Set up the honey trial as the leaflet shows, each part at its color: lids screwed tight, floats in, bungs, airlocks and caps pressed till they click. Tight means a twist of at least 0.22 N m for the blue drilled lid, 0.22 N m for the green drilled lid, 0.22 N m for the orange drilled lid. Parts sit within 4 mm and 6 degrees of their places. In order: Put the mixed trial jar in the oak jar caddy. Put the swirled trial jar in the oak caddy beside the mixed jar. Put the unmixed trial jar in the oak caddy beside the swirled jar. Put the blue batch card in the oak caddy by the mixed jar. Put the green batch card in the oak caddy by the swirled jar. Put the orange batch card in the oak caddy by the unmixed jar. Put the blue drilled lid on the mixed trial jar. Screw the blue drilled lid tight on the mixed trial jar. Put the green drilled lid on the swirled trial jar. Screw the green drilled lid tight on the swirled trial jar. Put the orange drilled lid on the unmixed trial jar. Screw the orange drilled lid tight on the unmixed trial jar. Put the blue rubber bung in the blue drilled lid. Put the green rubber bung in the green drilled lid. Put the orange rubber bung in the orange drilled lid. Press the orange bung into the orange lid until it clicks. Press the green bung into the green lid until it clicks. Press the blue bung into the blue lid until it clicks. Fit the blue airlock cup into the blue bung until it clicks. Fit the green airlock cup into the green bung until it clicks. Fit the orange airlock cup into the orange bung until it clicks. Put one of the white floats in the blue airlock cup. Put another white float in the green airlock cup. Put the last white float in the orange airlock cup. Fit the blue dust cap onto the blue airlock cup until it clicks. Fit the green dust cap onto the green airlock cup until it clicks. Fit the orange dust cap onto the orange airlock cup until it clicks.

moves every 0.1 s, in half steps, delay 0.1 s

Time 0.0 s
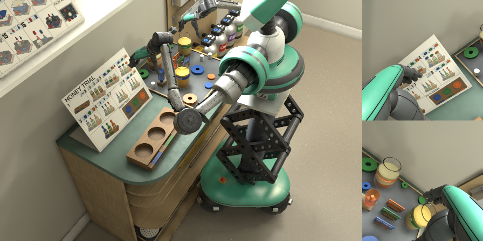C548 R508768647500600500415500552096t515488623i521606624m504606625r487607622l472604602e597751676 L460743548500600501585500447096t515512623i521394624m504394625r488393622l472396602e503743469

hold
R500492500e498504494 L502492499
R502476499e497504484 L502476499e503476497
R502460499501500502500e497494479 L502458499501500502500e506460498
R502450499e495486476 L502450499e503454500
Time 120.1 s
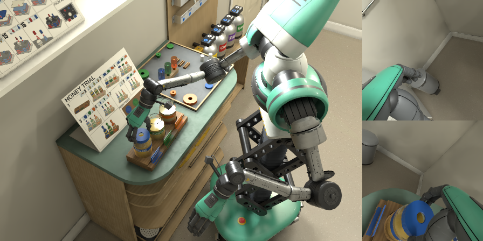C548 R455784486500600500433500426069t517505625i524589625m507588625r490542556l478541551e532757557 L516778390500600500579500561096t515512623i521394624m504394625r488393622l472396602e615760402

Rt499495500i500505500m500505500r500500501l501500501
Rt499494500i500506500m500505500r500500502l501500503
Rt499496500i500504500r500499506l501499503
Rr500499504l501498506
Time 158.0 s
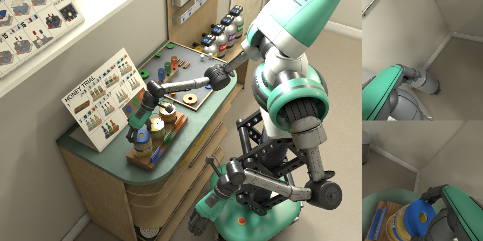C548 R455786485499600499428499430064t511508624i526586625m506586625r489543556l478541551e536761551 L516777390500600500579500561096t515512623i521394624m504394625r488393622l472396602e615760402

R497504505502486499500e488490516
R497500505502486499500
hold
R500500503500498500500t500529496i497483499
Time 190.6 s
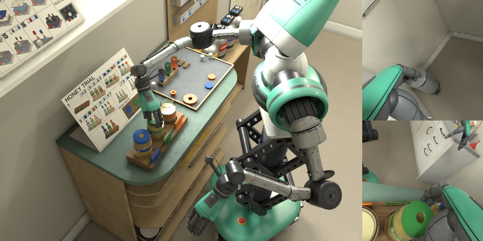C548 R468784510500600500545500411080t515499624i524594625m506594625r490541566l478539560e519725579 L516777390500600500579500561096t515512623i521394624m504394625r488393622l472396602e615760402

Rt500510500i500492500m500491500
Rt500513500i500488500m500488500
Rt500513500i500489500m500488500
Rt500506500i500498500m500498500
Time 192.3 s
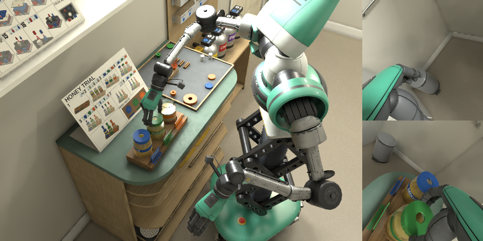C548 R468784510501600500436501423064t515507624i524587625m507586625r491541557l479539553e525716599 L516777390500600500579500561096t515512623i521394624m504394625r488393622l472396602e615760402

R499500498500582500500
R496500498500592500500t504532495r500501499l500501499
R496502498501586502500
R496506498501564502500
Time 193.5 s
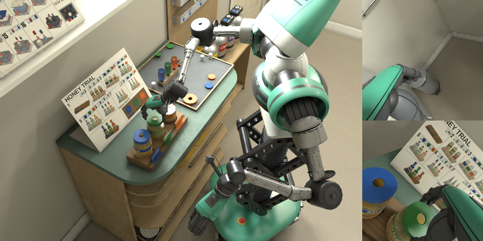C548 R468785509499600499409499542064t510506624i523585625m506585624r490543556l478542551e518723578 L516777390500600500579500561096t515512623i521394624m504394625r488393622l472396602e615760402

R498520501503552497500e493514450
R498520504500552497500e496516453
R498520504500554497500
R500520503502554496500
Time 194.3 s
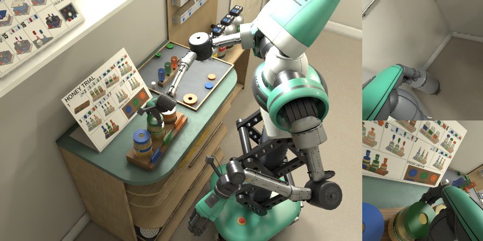C548 R467786509499600499462500593063t504507623i524584625m506586625r490543556l478542551e517728559 L516777390500600500579500561096t515512623i521394624m504394625r488393622l472396602e615760402

hold
hold
R500512503500496497500t506516500i499494500m500493499
R500506503500490497500t500501500i500500501m499500500
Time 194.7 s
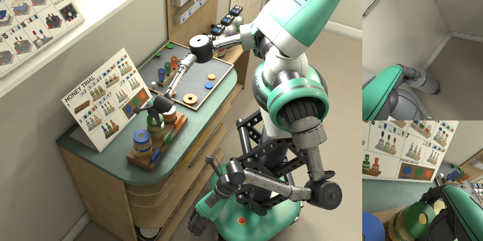C548 R468786509499600500466500594063t504507623i524585625m506586625r490543556l478542551e517728559 L516777390500600500579500561096t515512623i521394624m504394625r488393622l472396602e615760402

R500500503502486496500t500499500i500501500m500501500
R500496503502486496500t499499500i500501500m500502500
R501496502t500499500i500502500m501502500
R501498502500498500500t499499500i500503500m500503500
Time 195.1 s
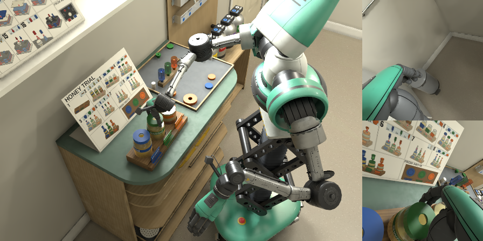C548 R467785510500600500457500590068t504504623i524586625m506588625r490543556l478542551e517727562 L515778390500600500579500561096t515512623i521394624m504394625r488393622l472396602e615760402

R503498500t504493500i500508500m500508500r500500503l501498502
Rt509488501i500511500m500512501r500499503l500499502
Rt509492501m500508501r500498507l501498505
Rt506498501m500503500r500499504l500499503
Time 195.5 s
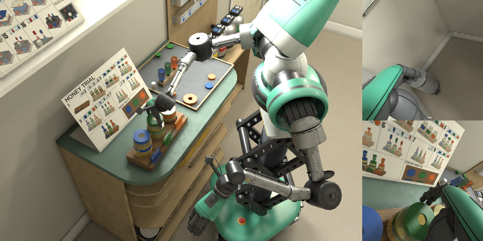C548 R467785510500600500457500590088t510494624i524596626m506598625r490542558l478541553e517727562 L516777390500600500579500561096t515512623i521394624m504394625r488393622l472396602e615760402

R500496500t504505501i499498500m500497500r500499507l501499506e498490501
R501476502t502512502i499494501m500495500r500499503l501500503e495472507
R505456509500498500500t501503500i500499500m500498500r500499503l501500503
R519456528500490500500t501509501i500497501m500495500
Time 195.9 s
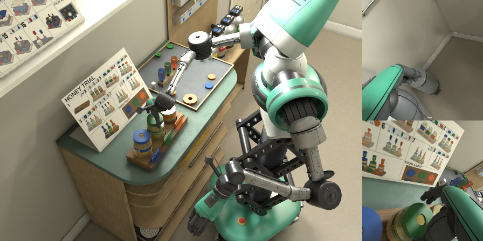C548 R468781510500600500457500590079t515501625i523595626m506595625r490540565l479539558e516723563 L516778390500600500579500561096t515512623i521394624m504394625r488393622l472396602e615760402

R535466552500480500500t500496499i500501499m500501500r500500501
R550482578500468500500
R563496599502458499500e535484640
R569510607502454499500e554484647
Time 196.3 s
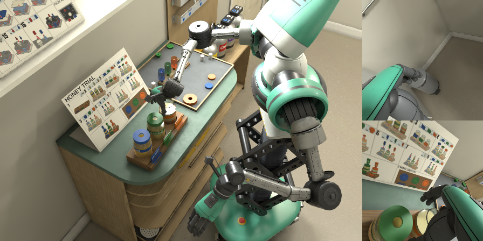C548 R476775523499600500441499580081t515499625i524595625m506595625r490540566l479539559e520720587 L516778390500600500579500561096t515512623i521394624m504394625r488393622l472396602e615760402

R571522605500454497500e573490641
R570536604500454497500e592492635
R567546601502454499500
R565554595502454499500
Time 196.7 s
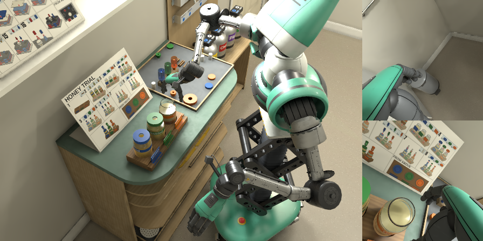C548 R491781546499600500416500555083t515498624i524595625m506596625r490540566l479539559e539718616 L516778390500600500579500561096t515512623i521394624m504394625r488393622l472396602e615760402

R563564591502454499500
R558572585500454500500
R549576574500458500500
R536572553500468500500
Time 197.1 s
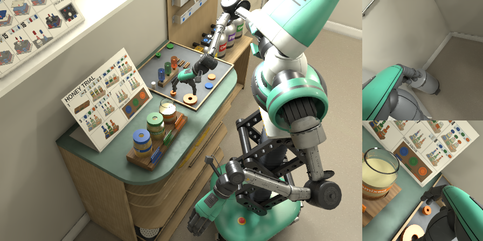C548 R504795565500600500403500523083t515498624i524595625m506596625r490540566l479539559e567718632 L516777390500600500579500561096t515512623i521394624m504394625r488393622l472396602e615760402

R521560533500482500500
R507542517500492500500
R502526506
hold
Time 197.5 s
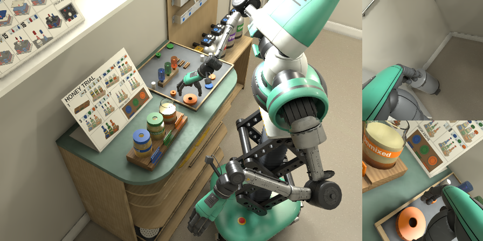C548 R508807571500600500401500510083t515498624i524595625m506596625r490540566l479539559e572718633 L516778390500600500579500561096t515512623i521394624m504394625r488393622l472396602e615760402

R500502500
hold
hold
R500514500
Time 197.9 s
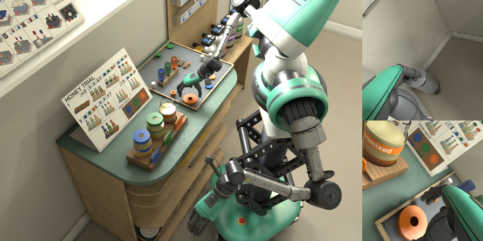C548 R508808571500600500401500510083t515498624i524595625m506596625r490540566l479539559e572718633 L516777390500600500579500561096t515512623i521394624m504394625r488393622l472396602e615760402

R500526500
R501530502
R503528500
R502516499
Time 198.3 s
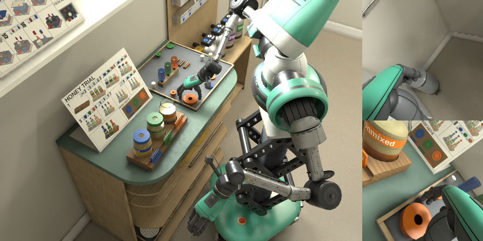C548 R508814571500600500401500511083t515498624i524595625m506596625r490540566l479539559e569720632 L516777390500600500579500561096t515512623i521394624m504394625r488393622l472396602e615760402

R500504500
hold
R500500500
Rt500503500i500496500m500497500
Rt500509500i500491500m500492500
Rt500512500i500487500m500488500
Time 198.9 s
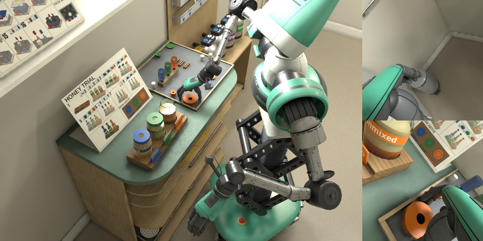C548 R508814571500600500401500511079t515499624i523593625m506594625r490540566l479539559e569721632 L516777390500600500579500561096t515512623i521394624m504394625r488393622l472396602e615760402

Rt500512500i500487500m500488500
Rt500501500i500499500
Rt501508500i500498500m500499499r500500499
Rt501517500i499495500m500497499r500500497l500500497
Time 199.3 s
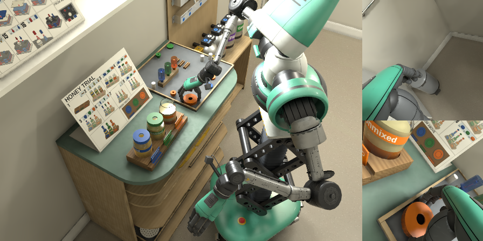C548 R508814571500600500401500511067t515503624i524585625m506585626r490540566l479539559e568721632 L516777390500600500579500561096t515512623i521394624m504394625r488393622l472396602e615760402

Rt501523499i499491500m500495499
Rt501520499m500492499r500500497
Rt501520499i499488500m500490499r500500497l501501498
Rl501501498
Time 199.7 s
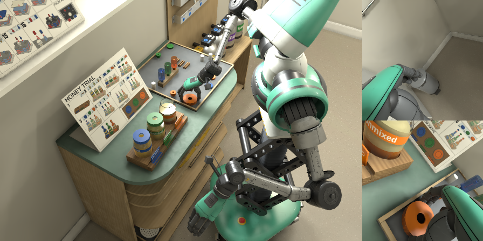C548 R508814571500600500401500511065t515507624i524587625m506587625r490540563l479539556e568721632 L516777390500600500579500561096t515512623i521394624m504394625r488393622l472396602e615760402

Rr500500497l501501498
Rr500500497l500500498
R500494500
R499472498t501521498r500501497l500500498
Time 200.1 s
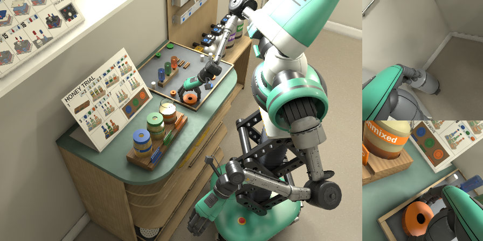C548 R508814571500600500401500511065t515506625i524586626m506586625r490540559l479540553e569721632 L516778390500600500579500561096t515512623i521394624m504394625r488393622l472396602e615760402

R497448497500498500500
R496444493500486500500
R495452491500472500500r499501499l500501499
R491462489500464500500
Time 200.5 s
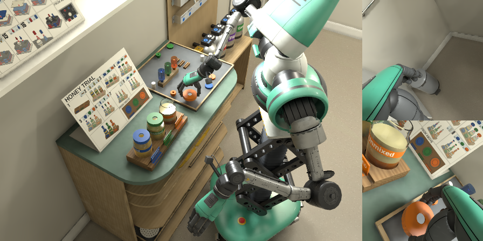C548 R508803569500600500400500500065t515507624i524586626m506586625r490541557l479541552e575717634 L516778390500600500579500561096t515512623i521394624m504394625r488393622l472396602e615760402

R491468489500462500500
R491470489500462500500r500502499
R492470488500462500500
R491470487500462500500
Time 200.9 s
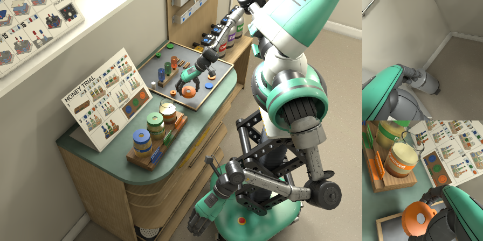C548 R506797567500600500404500471065t515507624i524586626m506586625r490543556l478541551e579714635 L516778390500600500579500561096t515512623i521394624m504394625r488393622l472396602e615760402

R491472487500464500500
R489472488500464500500
R488474486499462498500
R488474484500462500500
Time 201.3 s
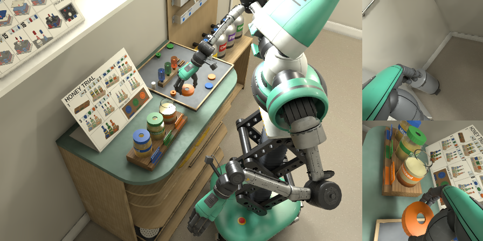C548 R503791564500600500416500446065t515507624i524586626m506586625r490543556l478541551e579713635 L516777390500600500579500561096t515512623i521394624m504394625r488393622l472396602e615760402

R488474484500462500500
R488474484500462500500
R488474484500462500500
R488476484500462500500
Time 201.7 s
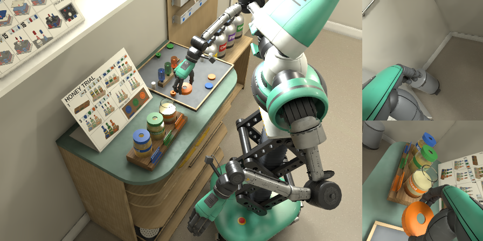C548 R501785560500600500434500425065t515507624i524586626m506586625r490543556l478541551e575713634 L516777390500600500579500561096t515512623i521394624m504394625r488393622l472396602e615760402

R487476482500464500500
R487476482500464500500e465494493
R486476481500462500500
R486478481500462500500
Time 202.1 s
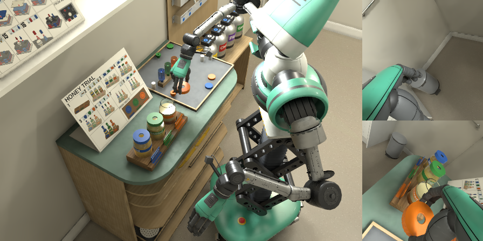C548 R498780556499600500458500409065t515507624i524586626m506586625r490543556l478541551e568713633 L516777390500600500579500561096t515512623i521394624m504394625r488393622l472396602e615760402

R487482479500462497500
R484482479500464500500
R483482478500464500500
R485484476500462500500
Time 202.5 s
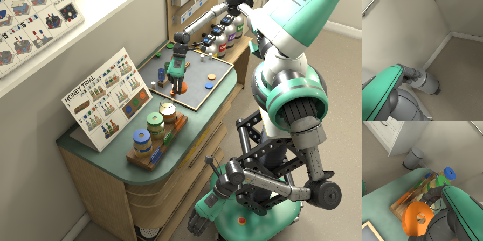C548 R495776552500600500485500401065t515507624i524586626m506586625r490543556l478541551e558713629 L516777390500600500579500561096t515512623i521394624m504394625r488393622l472396602e615760402

R483484475500462500500
R482488476500464500500
R482490476500464500500e452496470
R482492476500464500500e447496464
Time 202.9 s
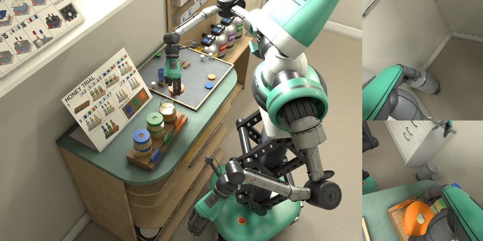C548 R491773547500600500513500401065t515507624i524586626m506586625r490543556l478541551e547713623 L516777390500600500579500561096t515512623i521394624m504394625r488393622l472396602e615760402

R480494475500464500500
R482500473502464499500
R482498473501462502500
R482502473501462502500
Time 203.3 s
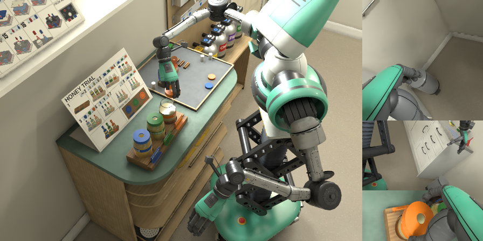C548 R487773541500600500540500409065t515507624i524586626m506586625r490543556l478541551e537713614 L516777390500600500579500561096t515512623i521394624m504394625r488393622l472396602e615761402

R480504475500464500500
R483506478500468500500
R486508481500470500500
R488510484501474502500e474500461
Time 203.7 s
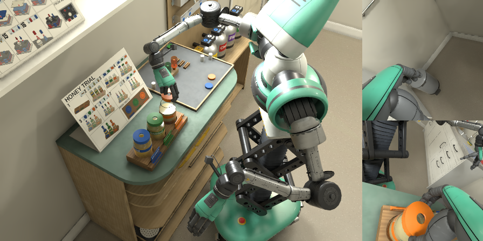C548 R483774536500600499562499422065t515507624i524586626m506586625r490543556l478541551e529715604 L516778390500600500579500561096t515512623i521394624m504394625r488393622l472396602e615761402

R491512487501480502500e479498467
R494514490
R498516494
R499510498500500500500
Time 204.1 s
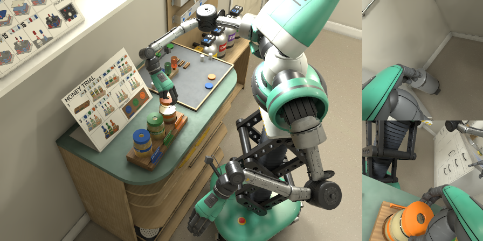C548 R481777533500600500569500428065t515507624i524586626m506586625r490543556l478541551e526716599 L516778390500600500579500561096t515512623i521394624m504394625r488393622l472396602e615760402

hold
hold
hold
R500510503
R498520504
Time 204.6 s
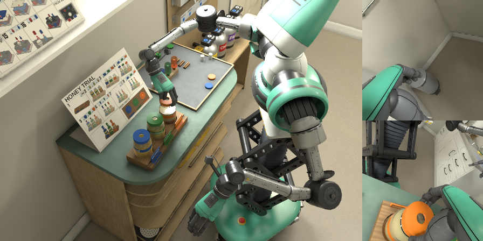C548 R481778534500600500569500428065t515507624i524586626m506586625r490543556l478541551e526716599 L516778390500600500579500561096t515512623i521394624m504394625r488393622l472396602e615760402

R498522501
R498518501
R500516500
R502514499
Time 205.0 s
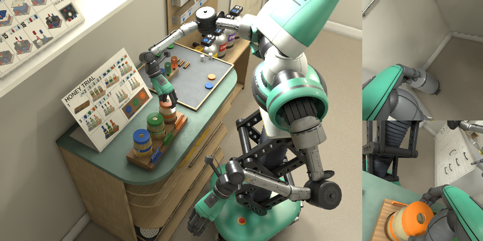C548 R481783534500600500569500428065t515507624i524586626m506587625r490543556l478541551e525719598 L516778390500600500579500561096t515512623i521394624m504394625r488393622l472396602e615760402

R500508500
hold
hold
R500506500500542500500t501524498i499487499m501490499
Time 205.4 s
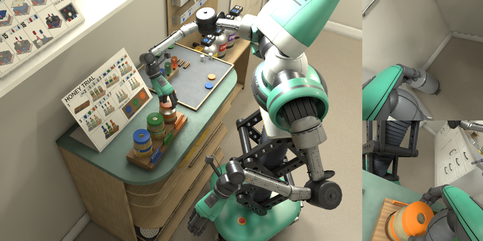C548 R481783534500600500569500428065t515506624i524586626m506586625r490543556l478541551e525719598 L516777390500600500579500561096t515512623i521394624m504394625r488393622l472396602e615760402

R500508500500588500500t501530496i498484498m501487498e544492568
R498508501500606500500t501531495m500487498e556486576
R498506501500604500500t501531496e555484566
R498506501500596500500t502531496
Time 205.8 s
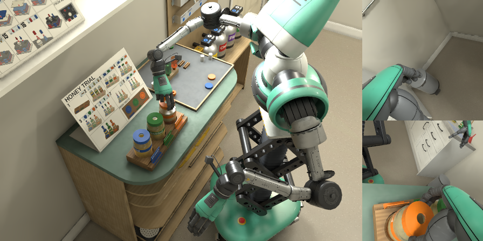C548 R481783534500600501515501401064t515507624i524586625m507586625r490543556l478541551e536716612 L516777390500600500579500561096t515512623i521394624m504394625r488393622l472396602e615760402

R498508501500588500500
R498508501498582501500e524470524
R498506501498576501500e516476515
R498506501500572500500
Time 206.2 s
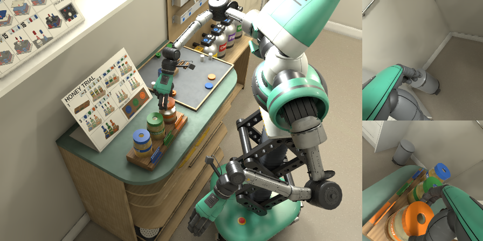C548 R481784534500600500453500412064t515507624i524585625m506586625r490543556l478541551e542711619 L516778390500600500579500561096t515512623i521394624m504394625r488393622l472396602e615761402

R498508501500572500500
R498508501500576500500
R498506501500582500500
R498506501498592501500
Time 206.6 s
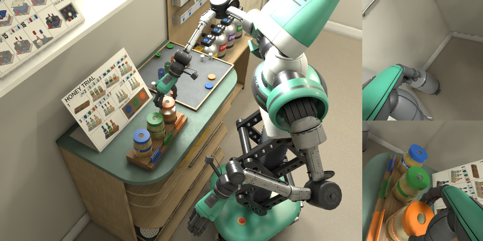C548 R481784534501600500414501449064t515507624i524585625m506586625r490543556l478541551e541713618 L516777390500600500579500561096t515512623i521394624m504394625r488393622l472396602e615760402

R497508503498600501500
R497506503500606500500e444520440
R497506503500608500500
R498508501501606502500
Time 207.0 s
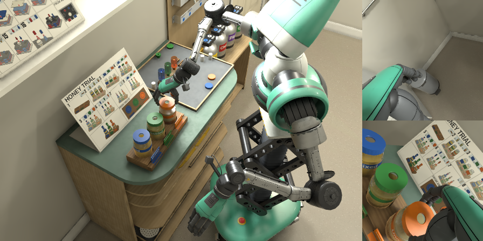C548 R481784534500600499402501521064t515507624i524585625m506586625r490543556l478541551e531717607 L516777390500600500579500561096t515512623i521394624m504394625r488393622l472396602e615760402

R498506501503606500500e449526414
R498506501502608499500e456518416
R500508503502604499500e461494419
R501506502502570499500e474484443
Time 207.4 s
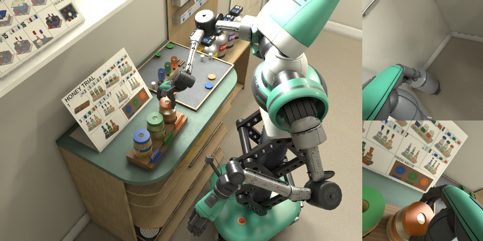C548 R481784534500600499446501584064t514507624i524585625m506586625r490543556l478541551e521720590 L516777390500600500579500561096t515512623i521394624m504394625r488393622l472396602e615760402

R501506502502530499500
Rt505531496
hold
Rt504527497i499487499m500489499
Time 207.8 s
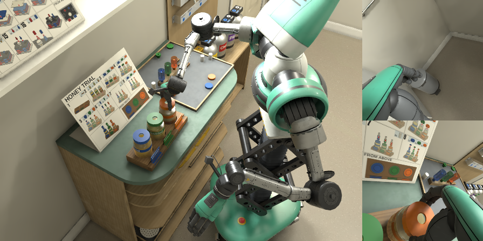C548 R481784534500600500466500594064t515507624i524585625m506586625r490543556l478541551e520718587 L516777390500600500579500561096t515512623i521394624m504394625r488393622l472396602e615760402

Rt500511500i499494500m500495500
Rt499500500i500501500m500501500
Rt499499500m500501500
Rt499499500i500502500m500502500
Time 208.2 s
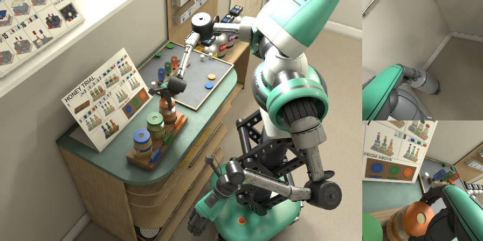C548 R481784534500600500466500594068t515505624i524587625m506588625r490543556l478541551e520719587 L516778390500600500579500561096t515512623i521394624m504394625r488393622l472396602e615760402

Rt499498500i500502500m500502500
R500500500t499496500i500505500m500504500
Rt500494500i500507500m500506500r500499502l500499504
Rt501496500i500505500r500498506l500499503
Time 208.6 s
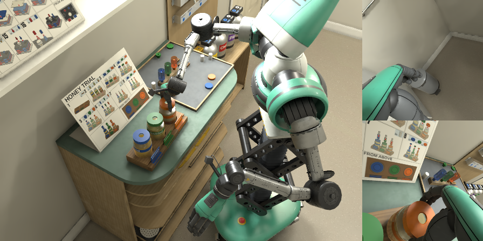C548 R481785534500600500466500594077t514500624i524592625m506592625r490543556l478541552e520719587 L516777390500600500579500561096t515512623i521394624m504394625r488393622l472396602e615760402

Rr500498504l500498506
R500498500500498500500r500497504
R500498500500466500500t500501500r500498503l501499504
R498500501501426502500t500501500r500499503e517474546
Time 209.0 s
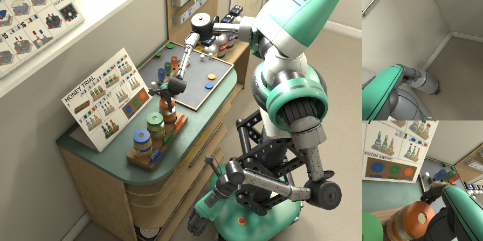C548 R481785534500600500457500590081t515499624i524594625m506594625r490539562l478539558e521718589 L515778390500600500579500561096t515512623i521394624m504394625r488393622l472396602e615760402

R500500503501406502500
R501498502500402500500r500500502l500500501
R502500499500400500500r500500502e544476578
R500498500500400500500
